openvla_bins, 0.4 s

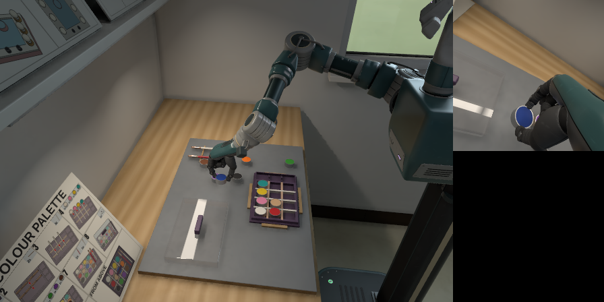R -16 79 1083, -3 82 57, -94 -21 26, 18, tips 15 24 124, 15 69 125, 6 45 63, -10 42 56, -22 42 51. Base. Camera 798, 1 -82 -57

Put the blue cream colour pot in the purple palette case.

200 132 132 128 172 158 7 128 128 128 128 128 128 128 128 128 128 128 128 128 128 128 128 128 128
